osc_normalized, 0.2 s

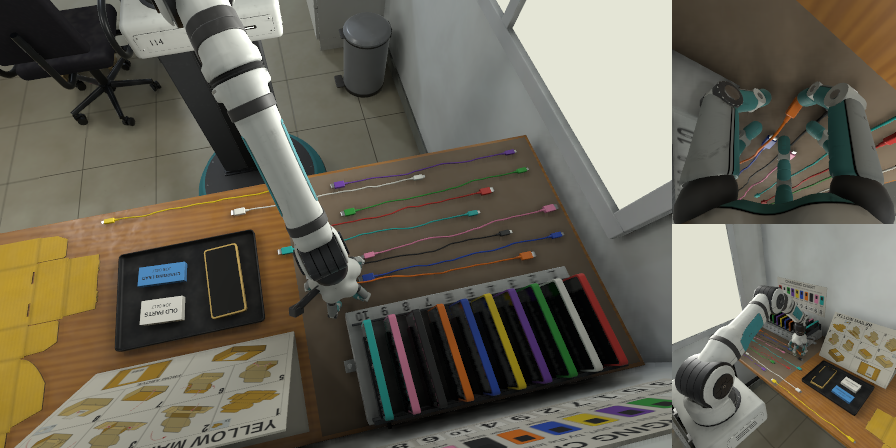R 699 232 841, 1 11 -99, -93 37 3, 60, tips 0 -38 146, 36 -11 146, 23 31 146, -22 31 147, -36 -12 147. Base. Camera 864 203 1599, -38 6 -92, 20 98 -2

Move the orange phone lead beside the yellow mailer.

[0.000, 0.006, -0.011, -0.023, 0.007, 0.000, 0.35, 0.000, 0.013, 0.000, 0.000, 0.000, 0.000, -0.009, -0.009, 0.000, 0.009, -0.015, 0.000, 0.013, 0.003, 0.000, 0.000, 0.000, 0.000]
